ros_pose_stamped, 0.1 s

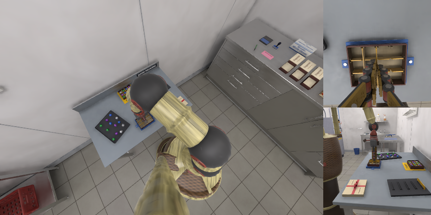R 239 423 62, 0 -1 -100, 76 -65 0, 1. Base. Camera 29 212 999, 35 8 -93, 24 -97 0
pose: {position: {x: 0.2386, y: 0.4231, z: 0.0620}, orientation: {x: 0.908, y: 0.419, z: -0.003, w: 0.002}}
gripper: {position: 0.0013}
base: {forward: 0.0000, left: 0.0000, turn_left: 0.000}

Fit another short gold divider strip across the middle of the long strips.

pose: {position: {x: 0.2389, y: 0.4230, z: 0.0547}, orientation: {x: 0.908, y: 0.419, z: -0.003, w: 0.001}}
gripper: {position: 0.0000}
base: {forward: 0.0002, left: 0.0000, turn_left: 0.000}
